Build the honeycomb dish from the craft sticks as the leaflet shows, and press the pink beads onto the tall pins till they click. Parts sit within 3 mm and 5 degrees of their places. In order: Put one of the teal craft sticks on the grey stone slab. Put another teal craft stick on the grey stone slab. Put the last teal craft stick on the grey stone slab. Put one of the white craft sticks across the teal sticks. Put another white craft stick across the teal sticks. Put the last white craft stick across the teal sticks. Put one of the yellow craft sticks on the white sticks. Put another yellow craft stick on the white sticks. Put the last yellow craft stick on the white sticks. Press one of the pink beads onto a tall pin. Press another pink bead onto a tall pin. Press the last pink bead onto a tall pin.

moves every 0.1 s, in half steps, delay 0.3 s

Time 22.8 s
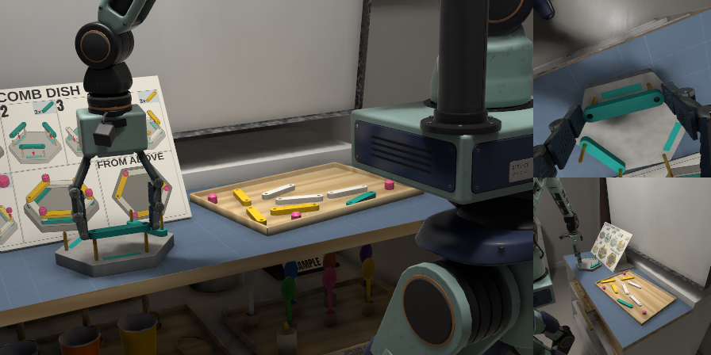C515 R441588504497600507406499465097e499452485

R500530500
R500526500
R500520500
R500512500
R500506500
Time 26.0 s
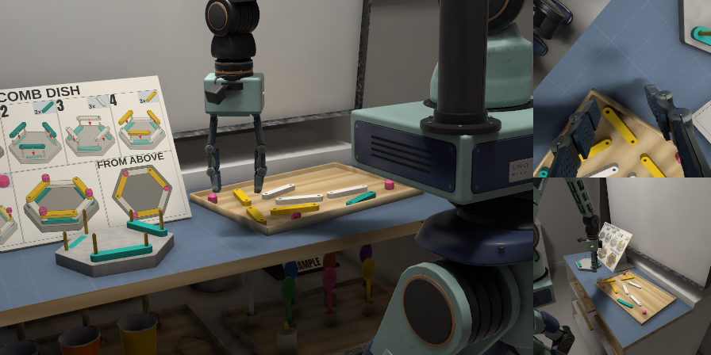C515 R491580540498600504401497513045e524433508

R587502560498526498500
R587502560498526500500
R588502562500526500500
R588504562500524498500
R585508560498522498500
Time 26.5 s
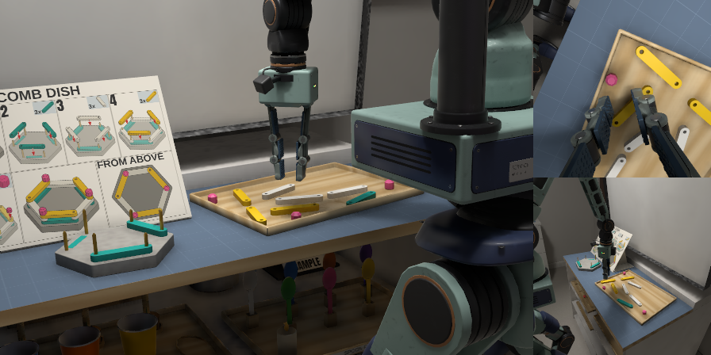C515 R517580559498600501408498539027e535432520

R583514559498520498500
R576518554500518498500
R564522544500516498500
R550524537502512498500
R536524526502508500500
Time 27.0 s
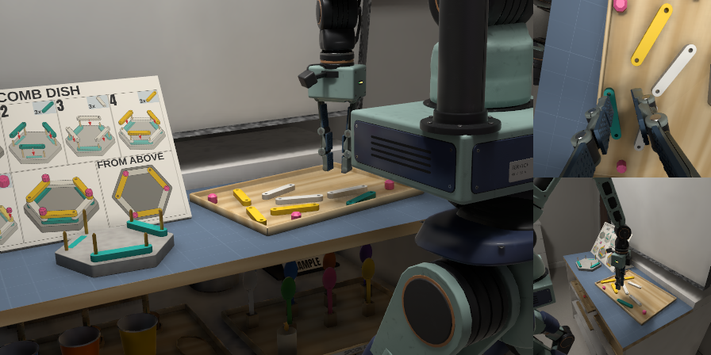C515 R537582574499600500417499555027e544436533

R524522516500506500500
R512514508
R505506503
hold
hold
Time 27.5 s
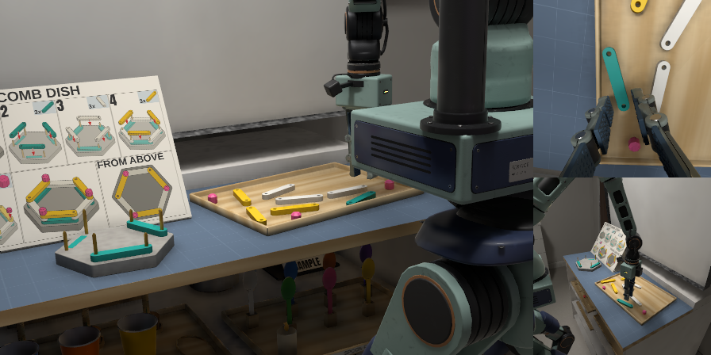C515 R548588581500600499422500563027e548441540

hold
R500508500
R500518500
R500528500
R502534500
R502532500
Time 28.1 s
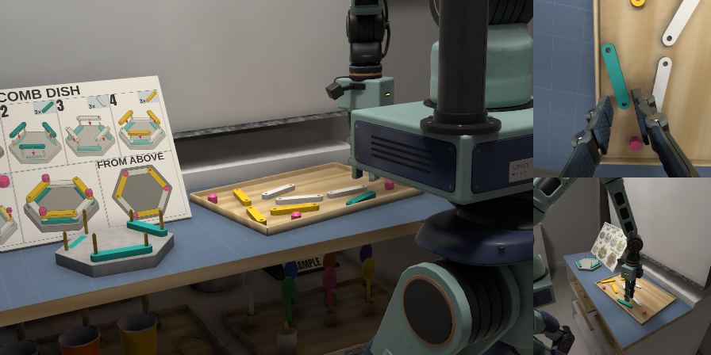C515 R548590581500600500422500563027e548442542

R500528500
R498520500
R500512502
R500506502
hold
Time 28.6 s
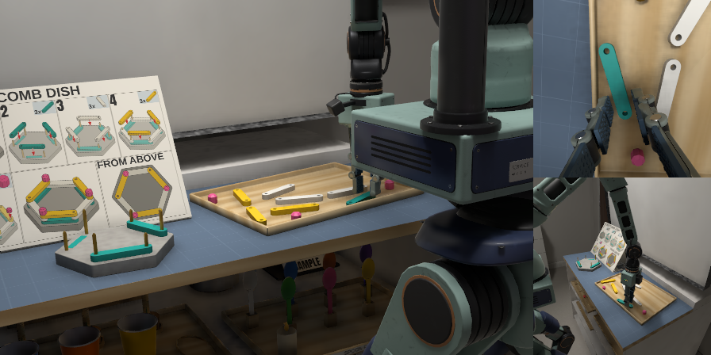C515 R548598581500600499422500563027e548447547

hold
R500500500500498500473
hold
hold
hold
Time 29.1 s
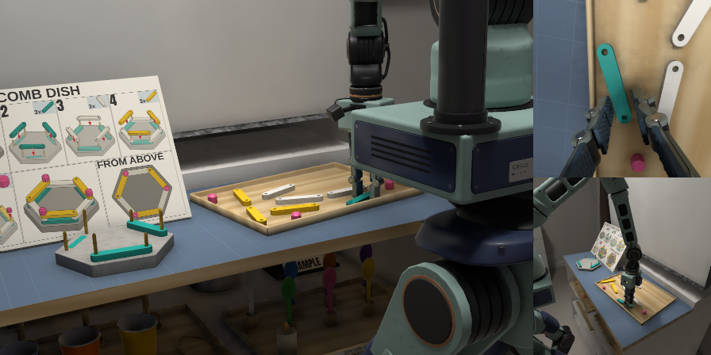C515 R548599581500600500422500562027e548448547

hold
hold
hold
hold
R500484500
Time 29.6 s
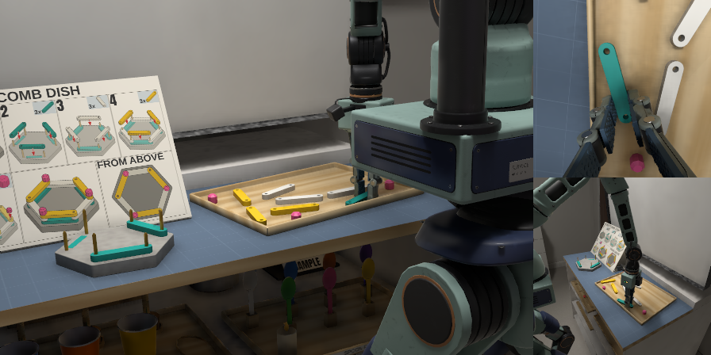C515 R548599582500600500421500562017e548448547

R500464498
R493440495500498500500
R482424491500496500500
R454426483500494498500
R425440472500492498500
R407466463500490498500
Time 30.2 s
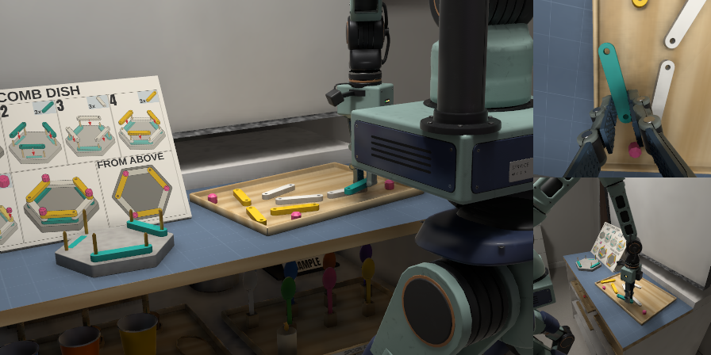C515 R547587581499600500421499561017e547440539

R398484461500490500500
R394494460498488500500
R394498460498488500500
R394500460500488502500
R396500460500488502500
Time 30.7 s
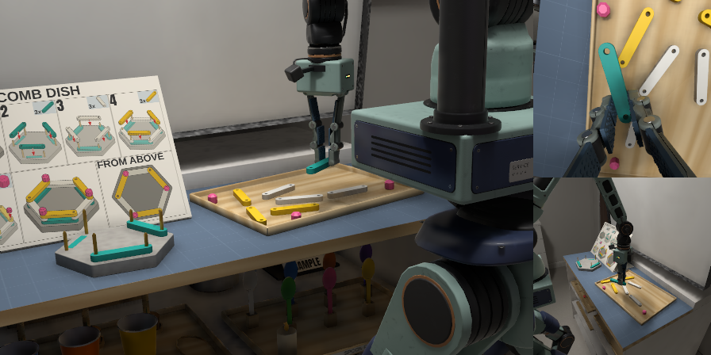C515 R523578571501600500415500553017e535435525

R396500458500488502500
R396500460500488500500
R396500460498488500500
R396500460498488502500
R396500460500488502500
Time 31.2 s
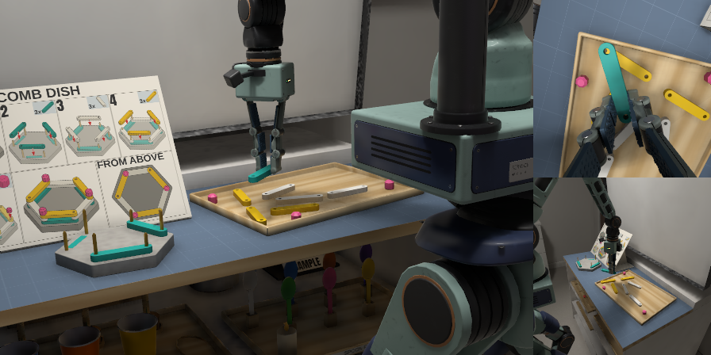C515 R494578560501600500410501543017e523438516

R396500460500488502500
R394500460500488502500
R396500462500488502500
R396500460500488502500
R396502460500488500500
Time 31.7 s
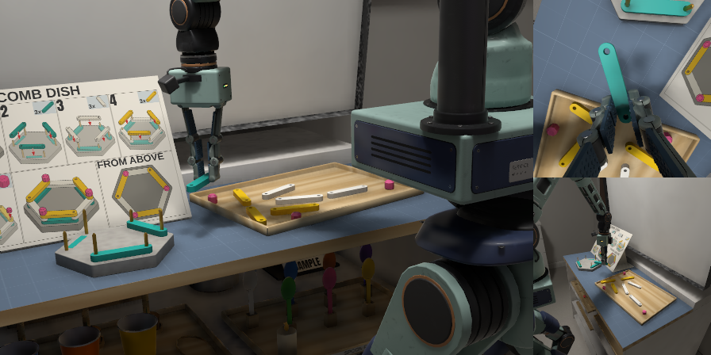C515 R463578548500600500405500532017e511444508

R396502460500488500500
R396504460500490502500
R405506462500490502500
R414508466500492502500
R427508472500494502500
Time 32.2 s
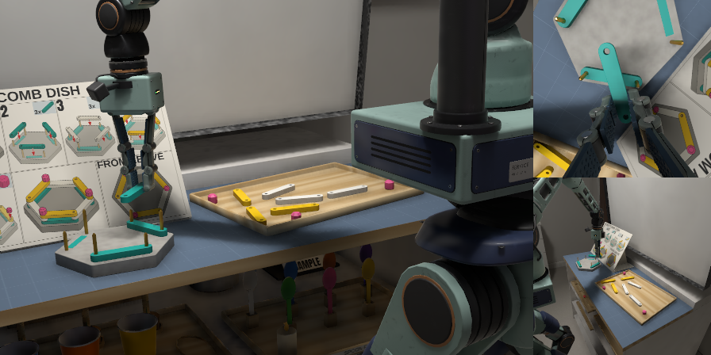C515 R438579538501600500403501523017e499457502

R440510477500494502500
R456510484
R471510489498498502500
R487506495
R496502499
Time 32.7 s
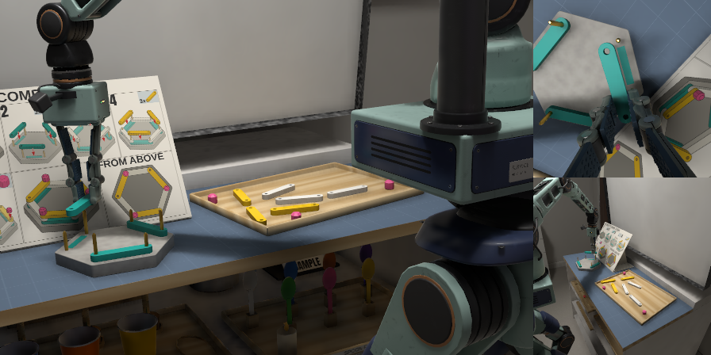C515 R420581531501600500401501517017e491470500

hold
hold
R500504502
R500510502
R500514502
R500514500
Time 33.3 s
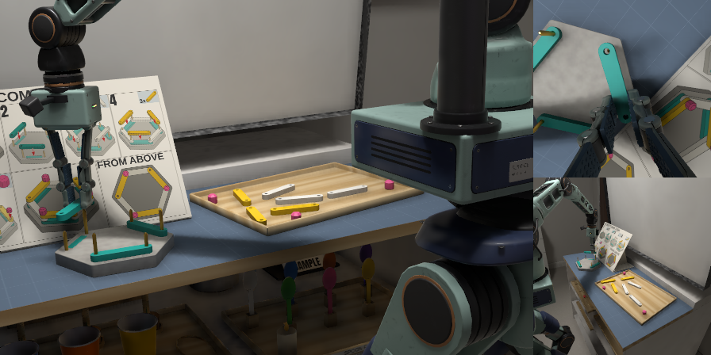C515 R418582530500600500401500517017e490472500

R500514500
R500516500
R500518500
R500518500
R500522500
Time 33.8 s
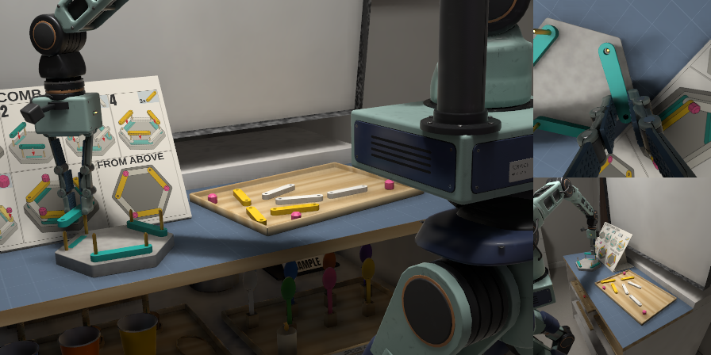C515 R418585530500600500401500517017e490474501

R500528500
R500530500
R500528500
R500520500
R500512500
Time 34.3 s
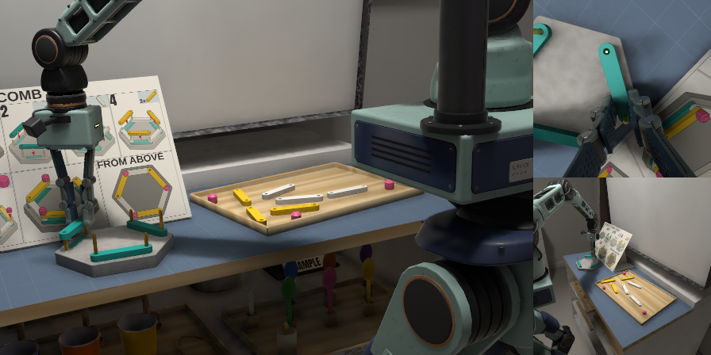C515 R418592530500600499401500517017e488478501

hold
hold
R500502500500500500513
hold
hold
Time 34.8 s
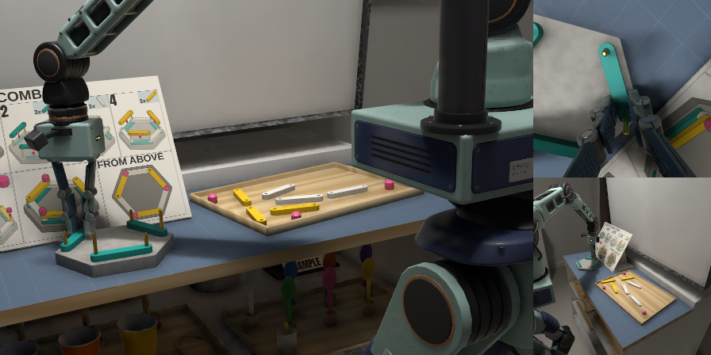C515 R418595530500600500401500517017e488480501

hold
hold
hold
R500492500
R500476500
R500452502500502500500
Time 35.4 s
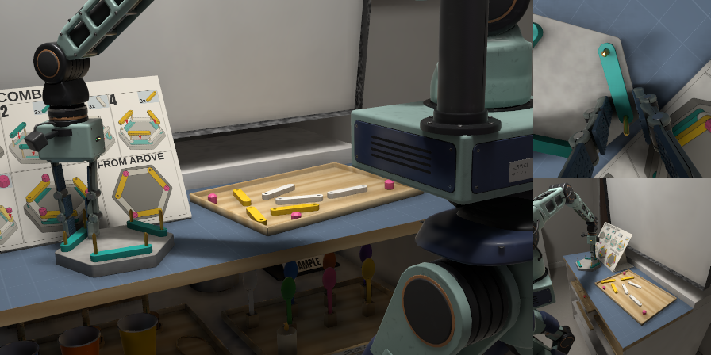C515 R418595530500600500401500517030e488480501

R503430504
R525428513500506500500e520440488
R561444529500512500500e532426496
R588466544500516500500
R598486550500518498500
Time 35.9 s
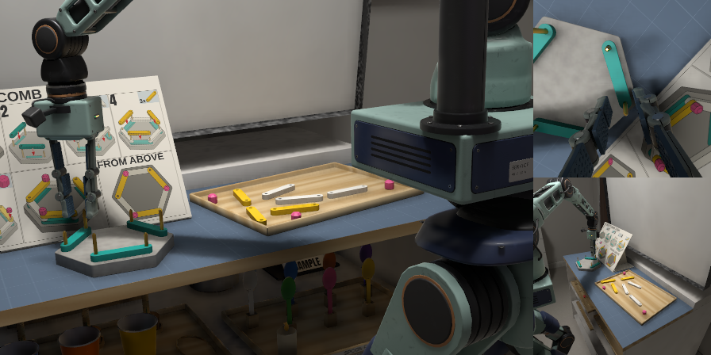C515 R420582531500600500402500519030e491470500

R598496550500518498500
R600498549500520498500
R600498549500522498500
R600500549500522498500
R598502550500520498500
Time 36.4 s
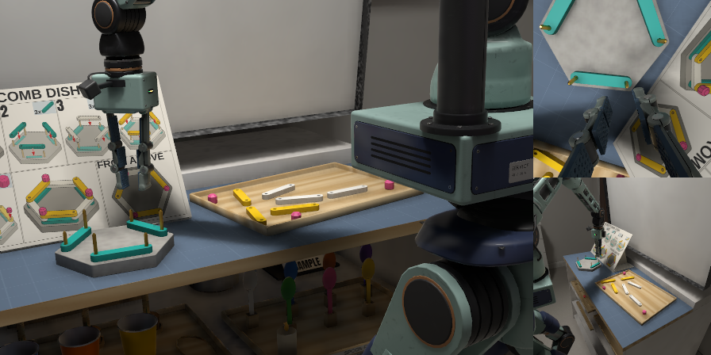C515 R446578544499600500406499535030e502453504

R600500551500522498500
R600500549500524498500
R600500549500522500500
R602500551500524500500
R600500549500524498500
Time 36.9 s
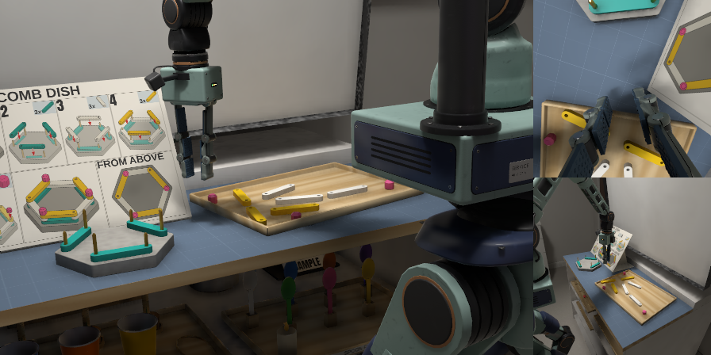C515 R472578558500600500416500554030e512445511

R598500550500522498500
R597500548500522498500
R600500549500522498500
R600502549502522500500
R600506549500520500500
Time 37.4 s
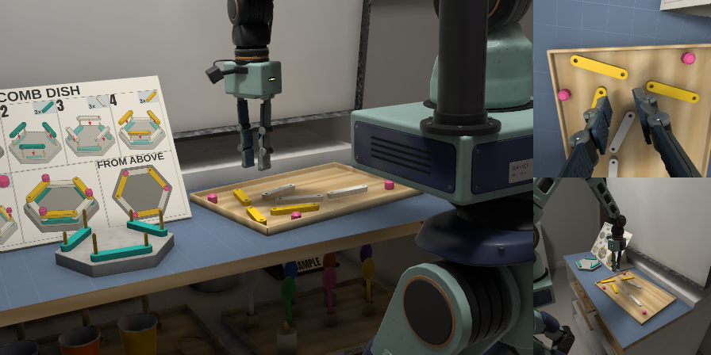C515 R499578571500600500429500571030e523440520

R600510549500520498500
R593516547500518498500
R584522542500516500500
R573528537502514500500
R557532529502510500500
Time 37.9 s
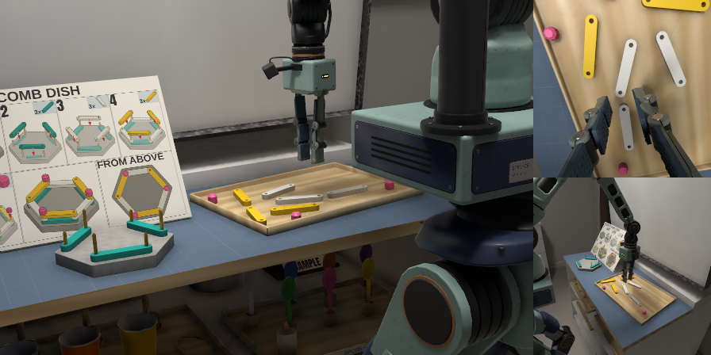C515 R526580585500600500444500583030e533441531

R538530519502508500500
R525526511500506498500
R513518505
hold
hold
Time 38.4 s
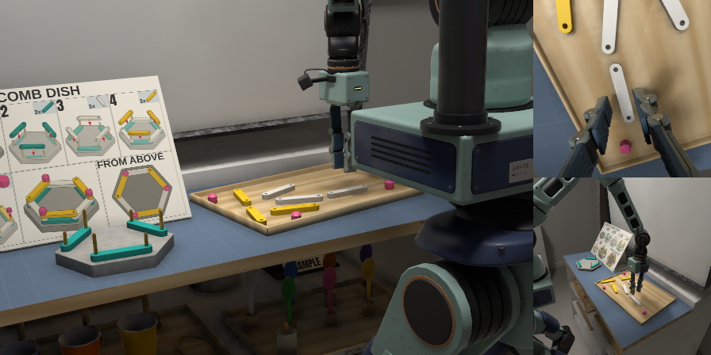C515 R540588592500600499452501588030e538446541

hold
hold
R500508502
R500518502
R500530502
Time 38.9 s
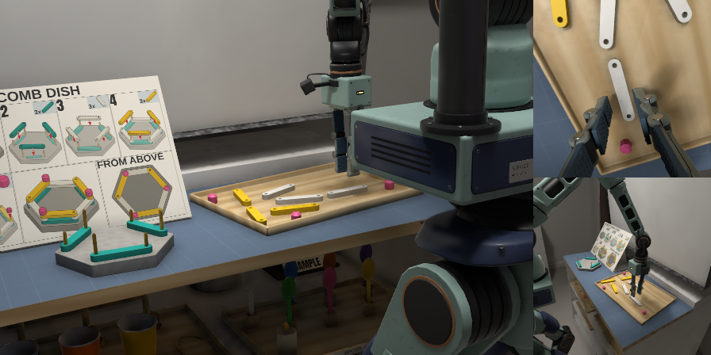C515 R540589592500600500452500588030e538447541

R500534500
R500532500
R500528498
R500520500
R500514500
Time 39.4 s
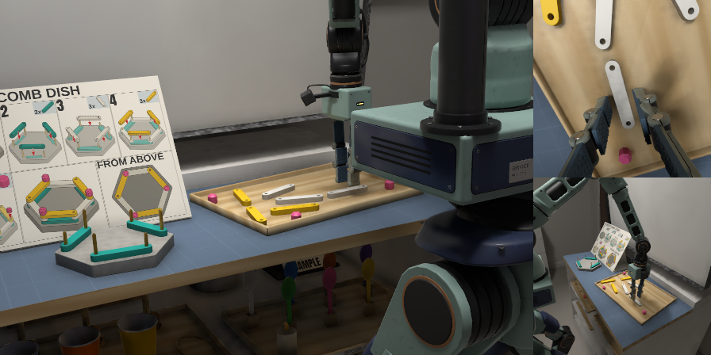C515 R540596592500600500452501588030e537452545

hold
hold
hold
R500500500500500500470
hold
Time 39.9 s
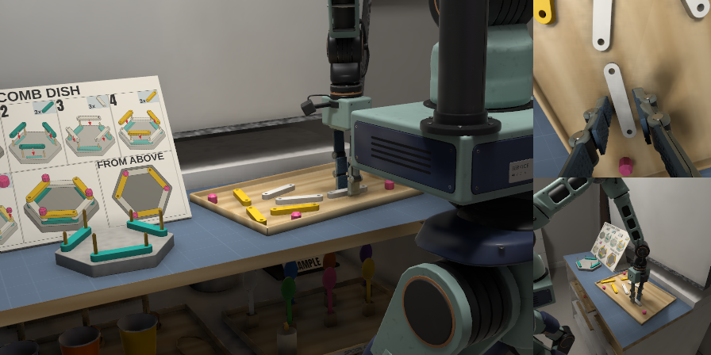C515 R540599592500600500452500588030e537454547

hold
hold
hold
hold
hold
hold
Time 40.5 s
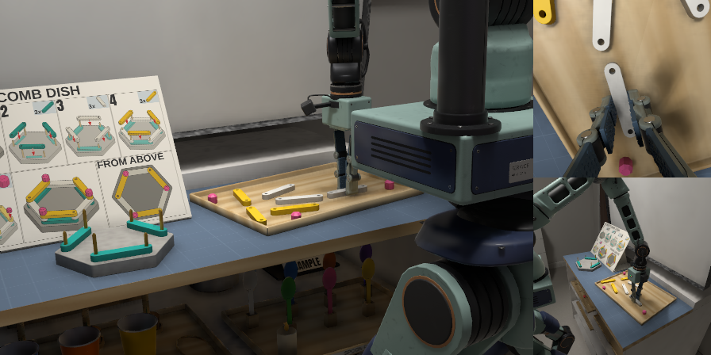C515 R540599592500600500452500588017e537454547

R500484500
R500464500
R495440495500496500500
R485426487500490500500
R461428469500486500500
R439442451500482500500
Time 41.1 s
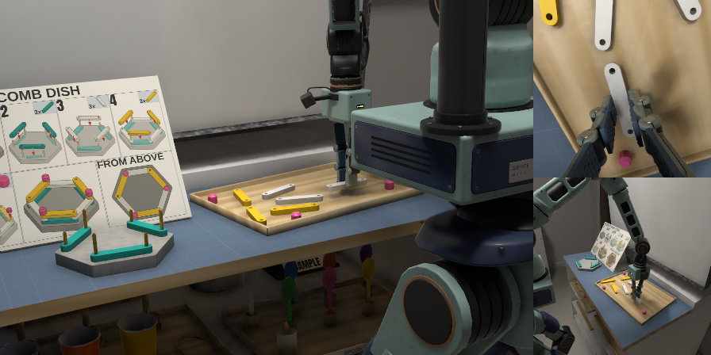C515 R540592592500600500451500587017e538449543

R422464436500478498500
R417482431498476498500
R413494432498476500500
R415500431498476500500
R413500432500474500500
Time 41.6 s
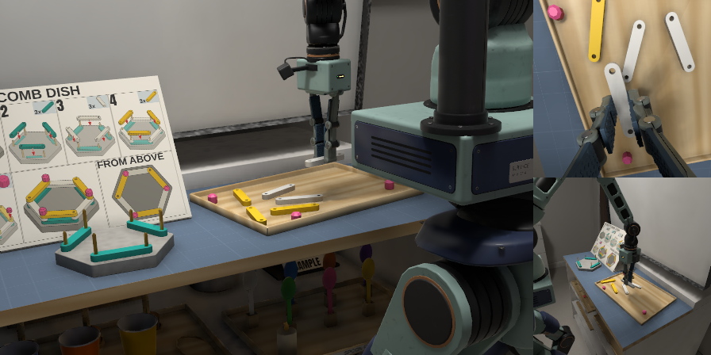C515 R523578578500600501436500577017e533438527

R413500430498474500500
R415500429498474502500
R415500429498472502500
R415500429500474500500
R412500428500474500500
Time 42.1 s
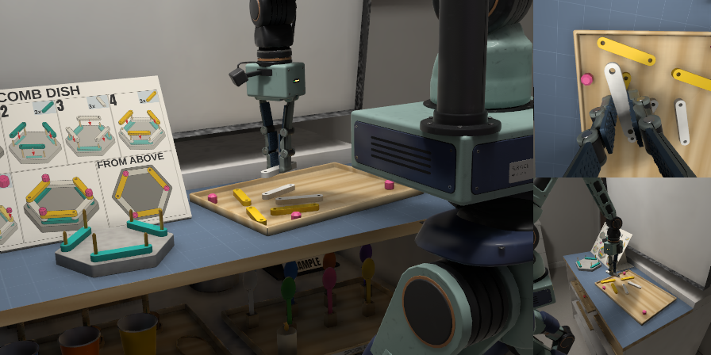C515 R500578559500600500420500560017e524436515

R413500430500474500500
R415500431498474502500
R413502432498476502500
R415504431500478500500
R420506434500480500500
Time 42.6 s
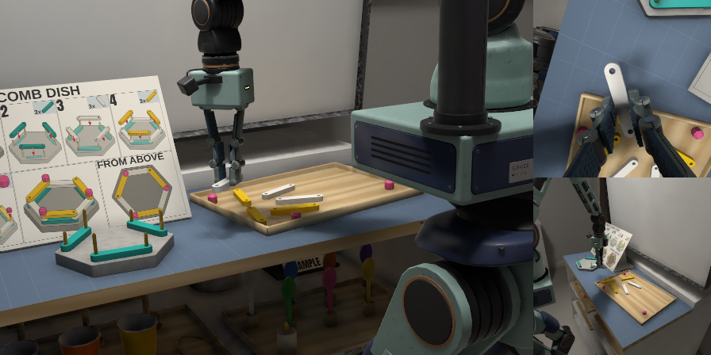C515 R477578540500600500408500538017e516438504

R429508441500482502500
R439508451500486502500
R451510461498488502500
R464510471498492502500
R478508482500496500500
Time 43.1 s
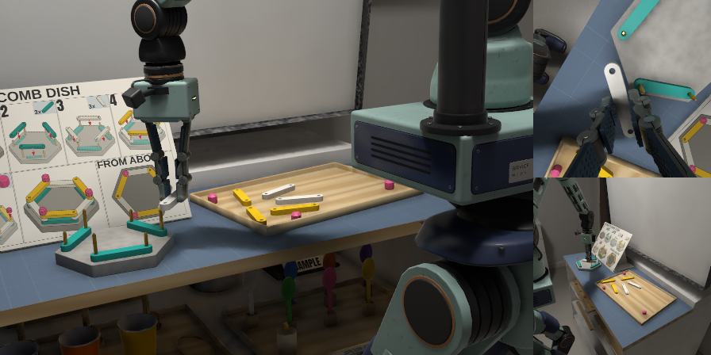C515 R457580523500600500402500521017e507444495

R490504490500498500500
hold
hold
R500500500
hold
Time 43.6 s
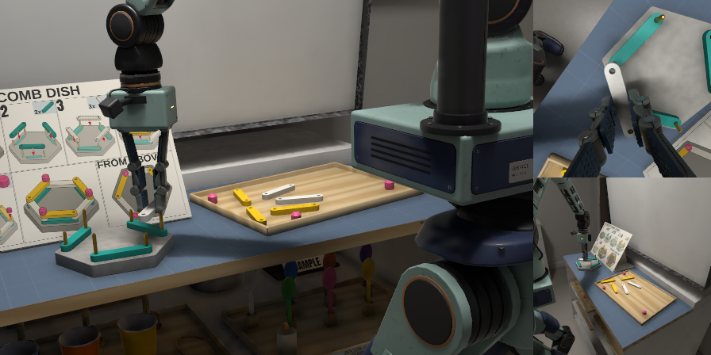C515 R451582519500600500401500517017e504447493

hold
R500504502
R500508502
R500512500
R500514500
R500514500
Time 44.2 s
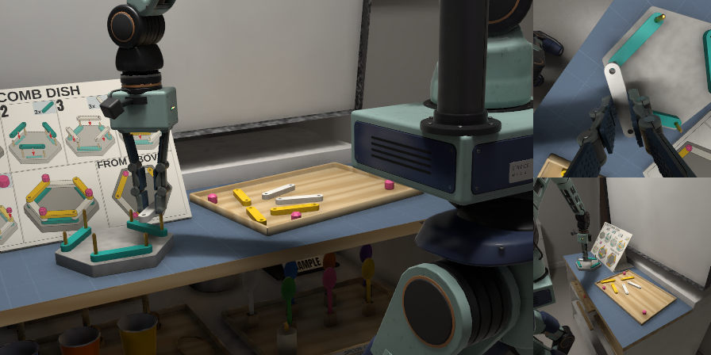C515 R452583519500600500401500517017e504447493

R500516500
R500518500
R500518500
R500520500
R500526500
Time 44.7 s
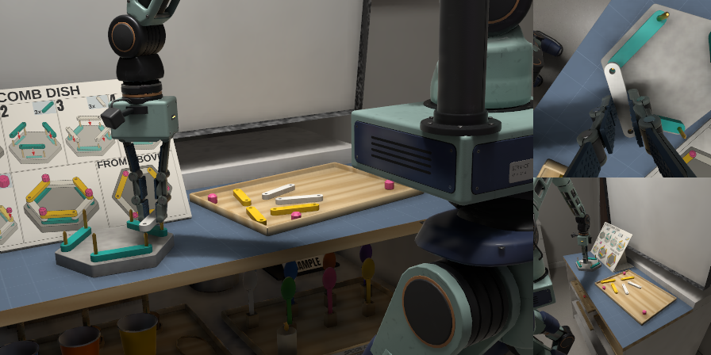C515 R452587519500600500401500517017e502450494

R500524500
R500516500
R500506500
hold
hold
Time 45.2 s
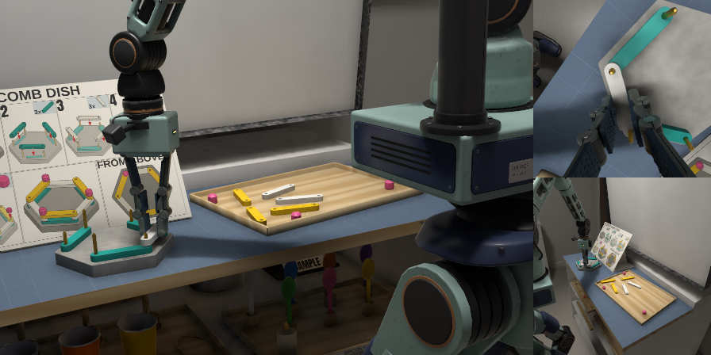C515 R451592519500600500401500517017e500453495

R500502500500500500513
hold
hold
hold
R500492500
R500478500
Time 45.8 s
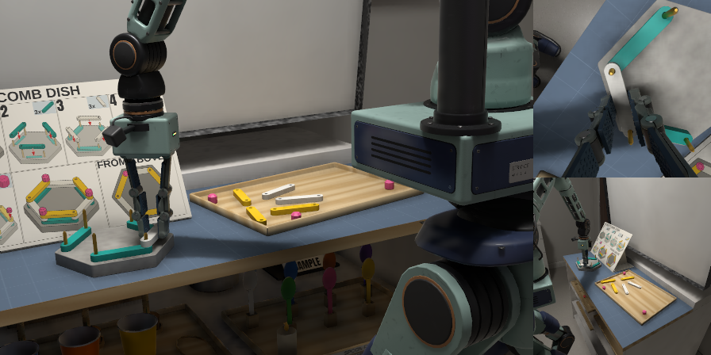C515 R451593519500600500401500517030e500453495

R503458504
R506440509500502500500
R520440527500506500500
R538456556500512500500
R554476577500514498500
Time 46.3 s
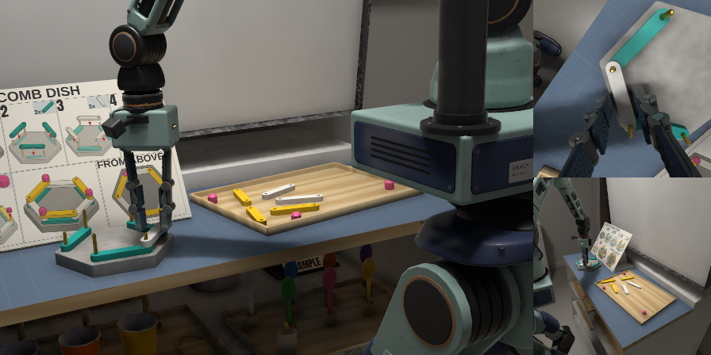C515 R452586519500600500401500517030e504448494

R558488586500516498500
R560496586500516500500
R560498586500516500500
R560500588500518500500
R558500586500520500500
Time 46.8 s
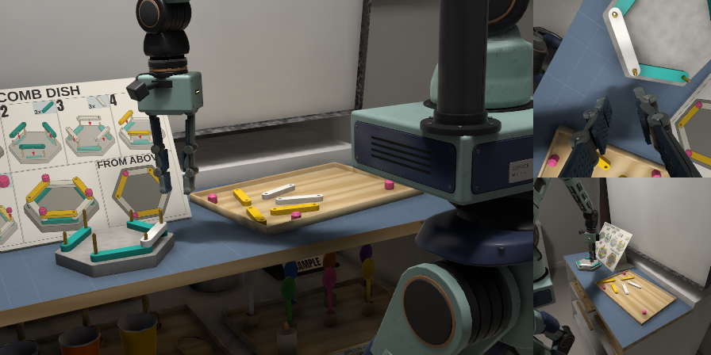C515 R464577537500600500404500529030e511442503

R560500586500520500500
R560500586500518498500
R560502586500518498500
R560504584502518500500
R560506586502518500500
